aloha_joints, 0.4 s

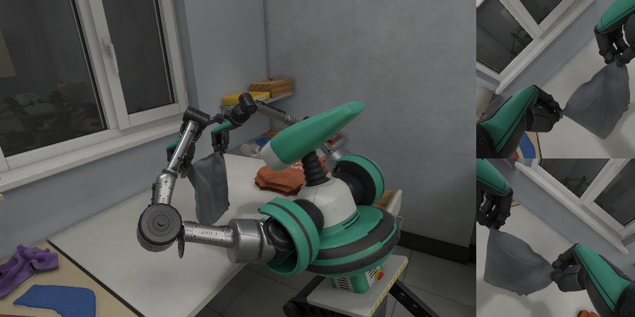R joints 135 22 -68 94 81 -94 60, 528 36 1082, 5 10 -99, 97 25 8, 0, tips 15 48 122, 21 56 126, 4 51 124, -12 48 122, -28 50 109. L joints 144 59 -74 111 89 -100 51, 502 210 1086, 8 1 -100, -100 0 -8, 0, tips 15 -51 121, 22 -57 126, 4 -50 124, -13 -50 122, -28 -52 110. Torso joints 88. Base. Camera -306 691 1442, 70 -62 -35, -69 -72 -9
[2.519, 1.034, -1.295, 1.940, 1.557, -1.746, 0.893, 0.00, 0.015, -0.051, 0.121, 0.022, -0.057, 0.126, 0.004, -0.050, 0.124, -0.013, -0.050, 0.122, -0.028, -0.052, 0.110, 2.359, 0.383, -1.187, 1.643, 1.421, -1.644, 1.051, 0.00, 0.015, 0.048, 0.122, 0.021, 0.056, 0.126, 0.004, 0.051, 0.124, -0.012, 0.048, 0.122, -0.028, 0.050, 0.109, 0.088, 0.000, 0.000, 0.000]

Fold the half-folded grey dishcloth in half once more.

[2.515, 1.059, -1.289, 1.944, 1.559, -1.748, 0.871, 0.00, 0.016, -0.046, 0.123, 0.021, -0.053, 0.125, 0.004, -0.052, 0.125, -0.013, -0.049, 0.122, -0.028, -0.051, 0.110, 2.359, 0.383, -1.188, 1.643, 1.421, -1.644, 1.051, 0.00, 0.019, 0.067, 0.111, 0.020, 0.038, 0.119, 0.004, 0.046, 0.122, -0.012, 0.048, 0.122, -0.028, 0.050, 0.109, 0.088, 0.000, 0.000, 0.000]
